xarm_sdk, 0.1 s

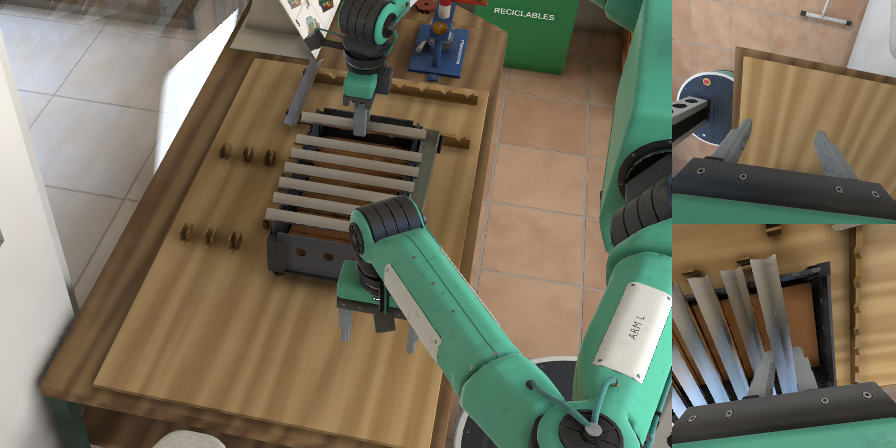R 551 -62 146, 0 0 -100, 7 -100 0, 23. L 402 374 142, -1 0 -100, 100 8 -1, 80. Base. Camera 252 1129 1121, 19 -68 -71, -96 -29 2
right.set_servo_cartesian([550.5, -62.3, 146.4, -179.9, 0.0, 4.0])
right.set_gripper_position(179)
left.set_servo_cartesian([402.3, 373.6, 141.9, -179.7, 0.0, 94.7])
left.set_gripper_position(616)
base.move(0.0, 0.0, 0.0)

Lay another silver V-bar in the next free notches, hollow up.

right.set_servo_cartesian([550.5, -61.2, 138.6, -180.4, -0.4, 4.5])
right.set_gripper_position(2)
left.set_servo_cartesian([402.3, 373.6, 142.0, -179.7, -0.1, 94.6])
base.move(0.0, 0.1, 0.0)
